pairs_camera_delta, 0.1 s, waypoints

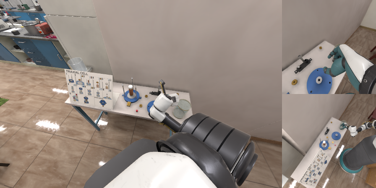R 188 28 664, -11 9 99, 98 -14 12, 22, tips 15 21 124, 15 72 125, 6 44 74, -10 40 66, -22 39 59. Base. Head -35 50. Camera 714, 0 -64 -77

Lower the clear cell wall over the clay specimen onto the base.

position x=+0 y=+0 z=+0 rotation rx=+0.1 ry=+0.0 rz=-0.5 thumb thumb_x=+0 thumb_y=+0 thumb_z=+0 index index_x=+0 index_y=+0 index_z=+0 middle middle_x=+0 middle_y=+0 middle_z=+0 ring ring_x=+0 ring_y=-1 ring_z=-1 little little_x=+1 little_y=+0 little_z=-1 | base forward=-17 left=-12 turn_left=+1.0
